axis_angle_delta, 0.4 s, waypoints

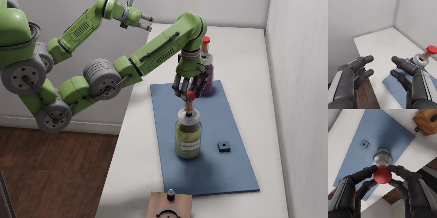R 588 -184 272, 2 0 -100, -96 -29 -1, 20, tips 19 -17 146, 18 19 146, -18 20 146, -18 -19 146. L 604 270 324, 71 41 -57, 50 -87 0, 40, tips 18 28 147, 18 -28 147, -18 -29 147, -18 28 147. Base. Camera 32 -1253 1143, 31 73 -61, 92 -40 0

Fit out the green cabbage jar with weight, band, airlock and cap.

right position: 0.0 0.0 0.0; rotation: 0.19 0.98 0.02 0.5; gripper: 0.5; thumb: 0.0 1.0 -0.3; index: 0.1 -1.4 -0.4; middle: 0.1 -1.3 -0.5; ring: 0.1 1.5 -0.5
left position: 0.2 0.0 -0.1; rotation: 0.31 0.95 -0.06 0.1; gripper: 4.0; thumb: 0.0 0.1 0.0; index: 0.0 -0.1 0.0; middle: 0.0 0.0 0.0; ring: 0.0 0.0 0.0
base: 0.0 0.0 0.0
